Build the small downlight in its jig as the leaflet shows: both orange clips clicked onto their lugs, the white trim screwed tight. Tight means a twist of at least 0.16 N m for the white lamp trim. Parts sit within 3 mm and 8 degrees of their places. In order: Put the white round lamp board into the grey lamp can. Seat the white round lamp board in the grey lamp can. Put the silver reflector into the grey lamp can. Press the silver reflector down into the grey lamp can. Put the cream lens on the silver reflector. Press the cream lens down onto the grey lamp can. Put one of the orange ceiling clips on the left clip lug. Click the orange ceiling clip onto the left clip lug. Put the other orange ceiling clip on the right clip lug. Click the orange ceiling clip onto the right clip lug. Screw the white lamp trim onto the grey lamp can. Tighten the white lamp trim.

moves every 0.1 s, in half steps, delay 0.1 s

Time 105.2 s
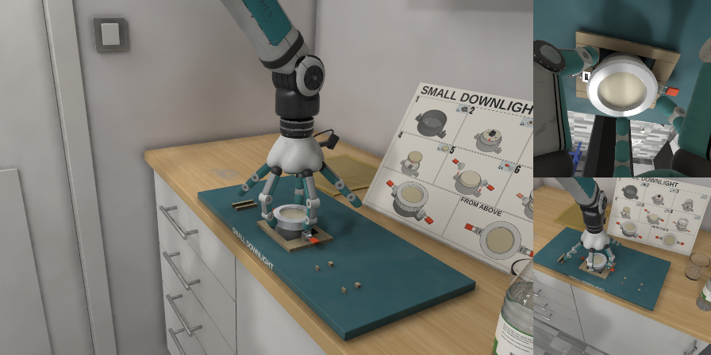C521 R514590449500600500487500401088t500448646i613464629m531542646r470543646l387464629e455457403

R499498499500394500500
R499498499500394500500
R499498496500394500500
R499498496500394500500
R500496497500392500500
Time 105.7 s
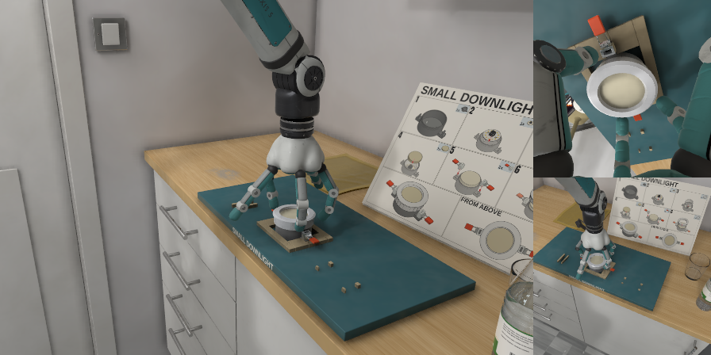C521 R514590449500600500575500434088t500448646i613464629m531542646r470543646l387463629e455457403

R499498499500392500500
R497498497500394500500
R497498497500394500500
R500496497500394500500
R500498497500394500500
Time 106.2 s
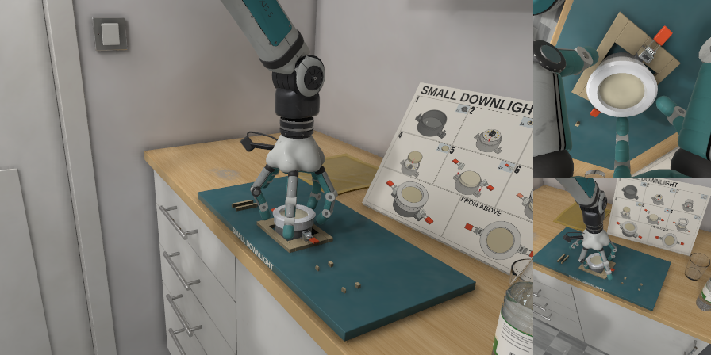C521 R514590449500600500596500528088t500448646i613464629m531542646r470543646l387463629e455457403

R499498499500392500500
R499498499500392500500
R497498497500394500500
R499498496500394500500
R500498497500396500500
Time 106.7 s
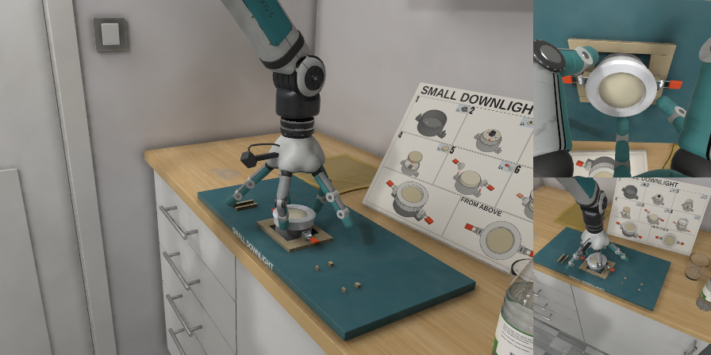C521 R514590449500600500529500596088t500448646i613464629m531542646r470543646l387463629e455458403

R499498499500404500500
R497498497500420500500
R497496497501448499500
R500498497501472499500
R500498497
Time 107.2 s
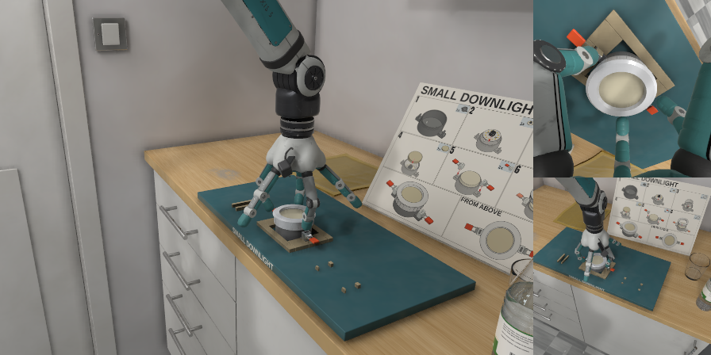C521 R514590449500600500460500592088t500448646i613464629m531542646r470543646l387463629e455457403

R499498499500498500500
hold
hold
R499498496t500502500m499499500r501498500
Rt500505500m497496500r503496500
hold
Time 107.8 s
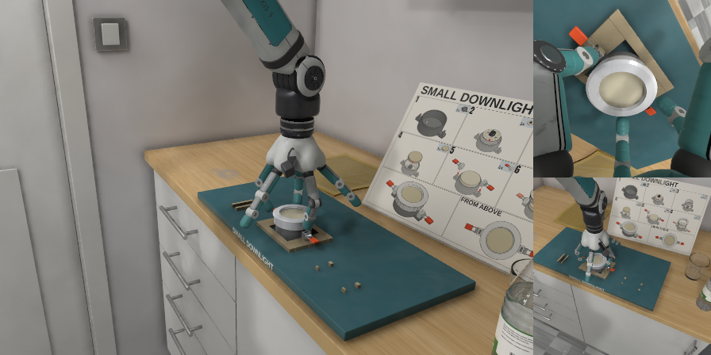C521 R514590449500600500458500591087t500449646i613464629m530542646r470542646l387463629e455457403

Rt500505500m497496500r503496500
Rt500505500m497496500r503496500
Rt500500501m497496500r503496500
Rt500501500m500500501r500499500
Rt500506498i498500501m498497499r502496499l502501502
Rt500512497i495501504m495493498r505493498l506502505
Rt500515496i494502505m493490497r507490497
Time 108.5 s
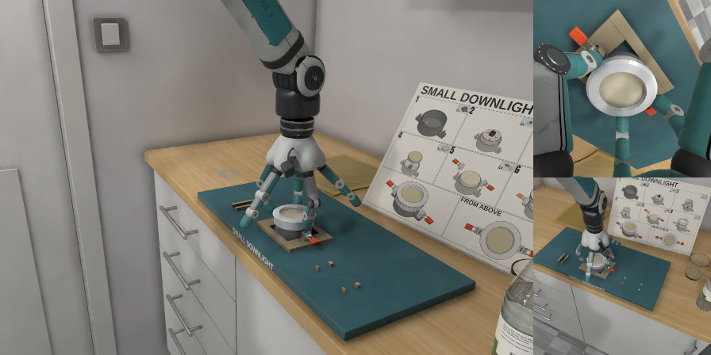C521 R514590449500600500458500591076t500454647i612464630m527537647r473537647l387463629e455457403

Ri494502505l506502505
R499496499500506500500t500514496i494502505m493490497r507489497l506502505
R499496499500516500500i494502505l506502505
R499498499500540500500i494502504l506502504
R499498499500566500500i494502504r507490497l506502504
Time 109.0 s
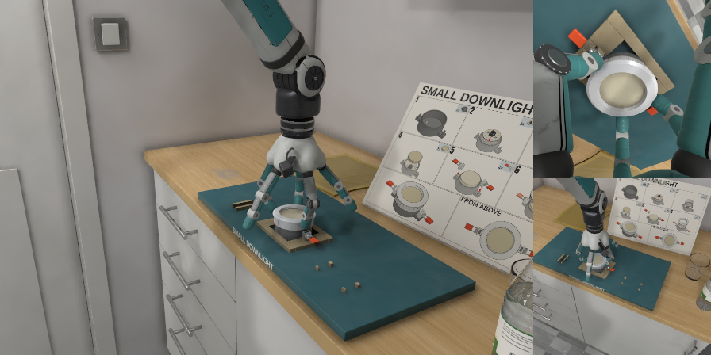C521 R514590449500600500463500593074t500455646i603466637m527536646r474537646l397466637e455457403

R499498499500586500500i494502504l507502504
R499498499500598500500i493502504l507502504
R500498497500604500500i494502503l506502504
R500498497500604500500l506502503
R500498497501604499500i496501502l504501502
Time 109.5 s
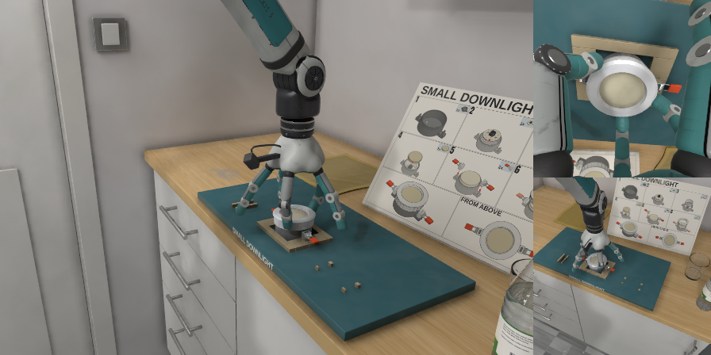C521 R514591449500600500540500592074t500455646i594469643m527536646r474537646l406469643e456458403

R500498497501606499500
R500498497500606500500
R500498497501604501500
R500498497500604500500
R499498496500604500500
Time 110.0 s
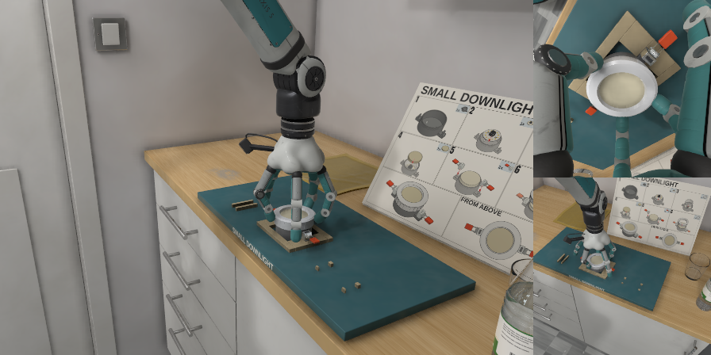C521 R514591449500600500598500519074t500455646i590470645m527536646r474537646l410470645e456458403

R497498497501604499500
R499498496501606499500
R499498496500606500500
R499498496500604500500
R499500499500604500500
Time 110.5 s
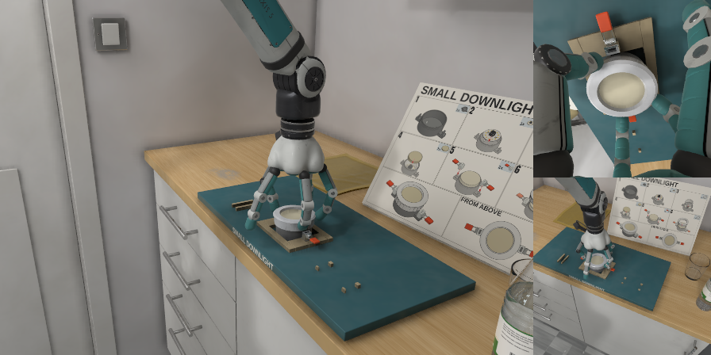C521 R514591448500600500571500429074t500455646i590470645m527536646r474537646l410470645e456458403

R497500497500602500500
R497498497500592500500
R499498499500578500500i499501500m491491497l501501500
R499498499501554499500
R499498496501530499500
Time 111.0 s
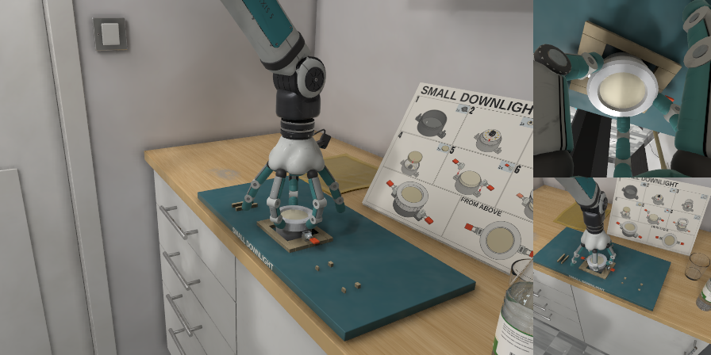C521 R514591448500600500492500400074t500455646i589471645m528536646r475538646l410471645e456458403

Rm489492497r504487497
hold
Rm487494497r501486497
R500498497500504500500
hold
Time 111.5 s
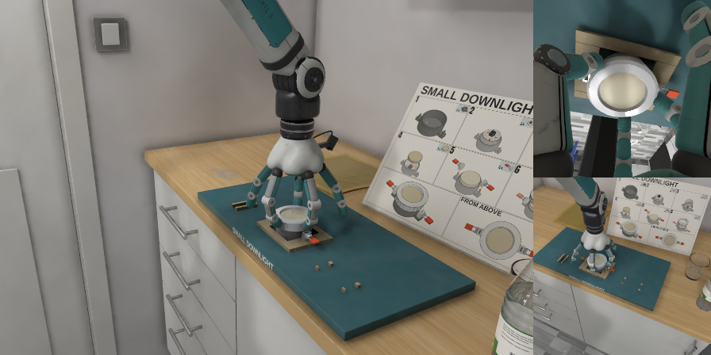C521 R514591448500600500480500402074t500455646i589471645m529535646r476538646l411471645e456458403

hold
R497498497t500511497m492494498r503490498
Rt500504500m497498500r501496500
Rt500499500m501500500r500501500
Rm500501500
Rm500502500r499500500
Rt500500499r499500500
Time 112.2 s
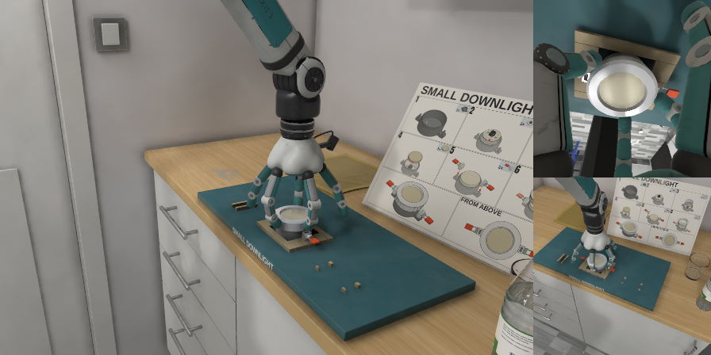C521 R514591448500600500479500402078t500453647i589471645m530536646r476540646l411471645e456458403

Rt500497500i502499499m501503500r497502500l498499499
Rt500493500i509497495m502506500r494505500l491497495
R500492497t500490500i513496492m504509500r492507500l484495491
R499482499t500489500i517494489m505510500r492508500l484495490
R497458497t500491500i514495491m505509500r493507500l487495490
R493438495i508497494l491497493
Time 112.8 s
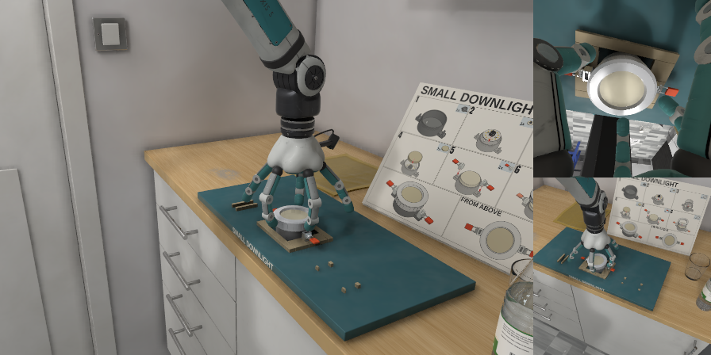C521 R514590448500600500478500402097t500443646i601467638m534545646r468546647l397467637e455457402

R481422488i506498495l494498495
R464416478
R449418470l499500499
R442430466m500501500
R455452473
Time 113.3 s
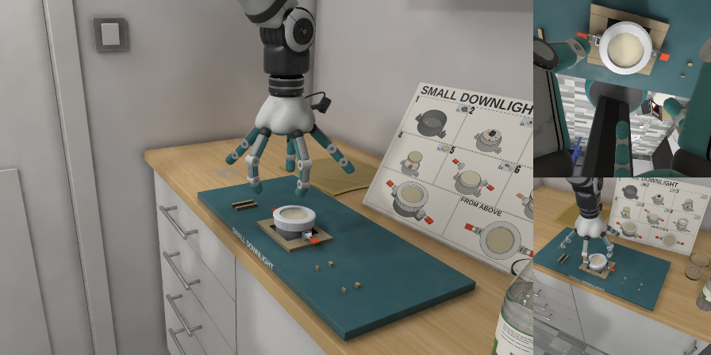C521 R507570445501600500478501402109t500438646i612463630m537550646r464551646l389464631e446441396

R475474484l497499497
R492490494
R497496497
Rl498499498
R497498497
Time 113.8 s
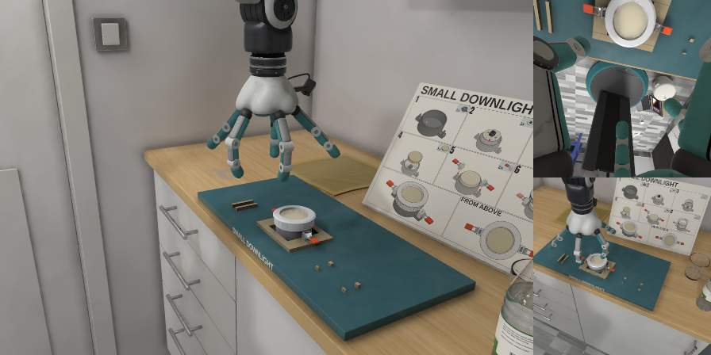C521 R501563441500600500478500402109t500438646i612463630m537551646r464551646l388464630e440435392

hold
hold
hold
hold
hold
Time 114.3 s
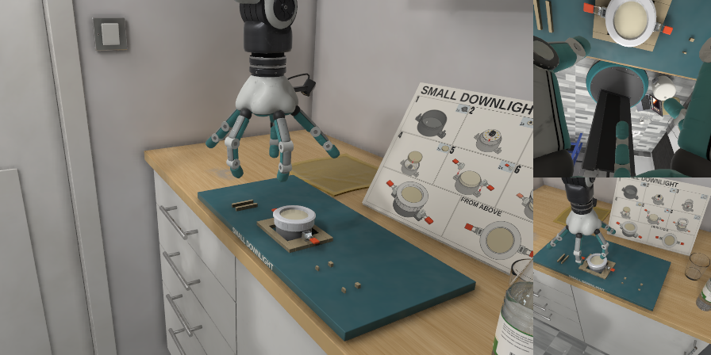C521 R501563441500600500478500402109t500438646i612463630m537551646r464551646l387463629e440435392

hold
hold
hold
hold
hold
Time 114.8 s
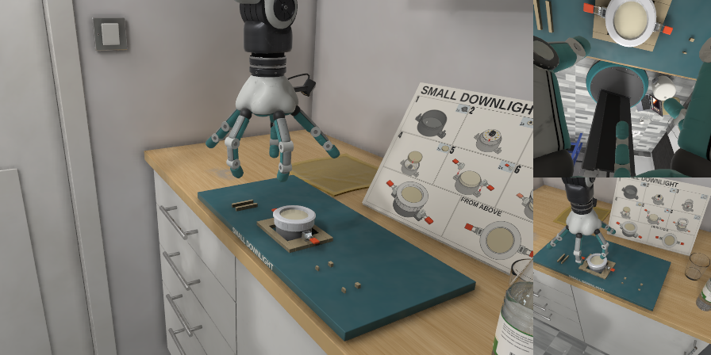C521 R501563441500600500478500402109t500438646i612463630m537551646r464551646l387463629e440435392

done
